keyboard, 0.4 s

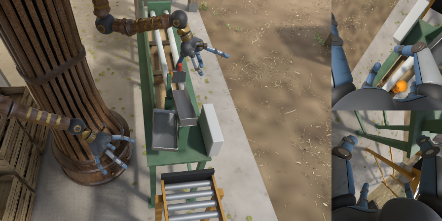R -217 1208 641, 64 75 -14, 42 -50 -76, 195, tips 0 -110 179, 110 0 179, 0 109 179, -109 0 179. L 213 884 987, 47 85 -24, -12 -20 -97, 63, tips 0 41 178, 146 0 158, 0 -41 179, -146 0 157. Camera 1221, 2 78 62, 100 -3 0

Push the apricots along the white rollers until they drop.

L> d1 f8 w2 x1
